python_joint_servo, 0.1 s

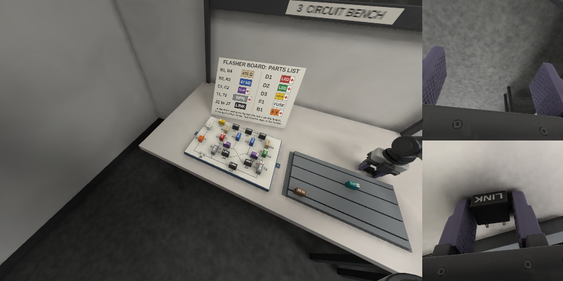R joints 71 110 -98 84 100 -66 -142, 189 -769 -5, 0 -1 -100, -92 -40 0, 42. L joints 116 62 -100 85 101 -104 64, 526 452 263, 0 0 -100, 64 -77 0, 94. Torso joints 230. Base. Head -25 52. Camera 228 -32 553, 56 -26 -79, -42 -91 0
right.servo_j([1.242, 1.926, -1.703, 1.466, 1.737, -1.146, -2.485])
right.gripper.move(0.042)
left.servo_j([2.028, 1.081, -1.750, 1.491, 1.764, -1.809, 1.109])
left.gripper.move(0.094)
torso.move(0.230)
base.move(0.000, 0.000, 0.000)
head.move(-0.435, 0.906)

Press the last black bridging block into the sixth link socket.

right.gripper.move(0.047)
